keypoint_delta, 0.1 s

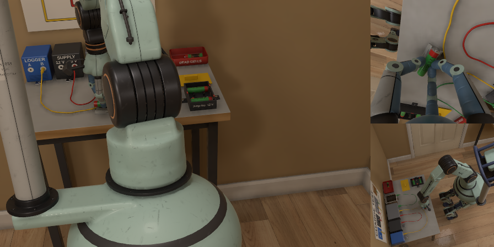R -249 596 1075, 0 100 -1, 2 1 100, 8, tips 0 -23 147, 6 3 146, -6 3 146. Base. Camera 633, -2 54 84, 100 3 0

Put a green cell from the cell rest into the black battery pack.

R500482501499499503499499494t500525487i492483491m509483490 B500500500
